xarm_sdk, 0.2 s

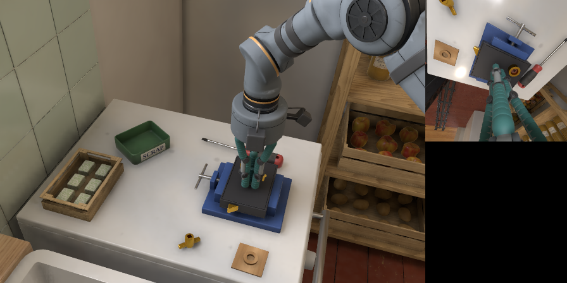R 470 -400 70, -1 0 -100, 93 -38 -1, 8. Camera 395 221 714, 19 -73 -66, -96 -28 4
arm.set_servo_cartesian([469.6, -399.9, 69.6, -179.3, 0.2, 67.8])
arm.set_gripper_position(53)

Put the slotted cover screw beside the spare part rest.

arm.set_servo_cartesian([470.5, -400.4, 69.5, -179.6, -0.2, 94.3])
arm.set_gripper_position(39)
